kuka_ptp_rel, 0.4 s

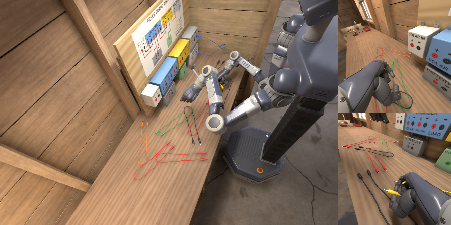R joints -65 18 87 102 29 -101 -39, 391 -89 30, -28 43 -86, 84 55 0, 1, tips 19 36 106, 20 58 108, 7 45 63, -10 42 56, -22 41 51. L joints 35 67 -79 100 23 -109 129, 555 200 180, 42 -12 -90, -29 -96 0, 11, tips 17 -29 106, 18 -66 108, 6 -44 74, -10 -40 66, -21 -39 60. Torso joints 634. Base. Camera 201 833 1047, 37 -46 -81, -88 -44 -16

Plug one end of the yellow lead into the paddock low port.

R: PTP_REL {A1 5.38, A2 7.91, A3 -3.46, A4 18.33, A5 -8.42, A6 -9.76, A7 15.59}
R: GRIP(0.0)
L: PTP_REL {A1 0.00, A2 -0.08, A3 -0.09, A4 -0.06, A5 -0.07, A6 0.09, A7 0.04}
L: GRIP(11.2)
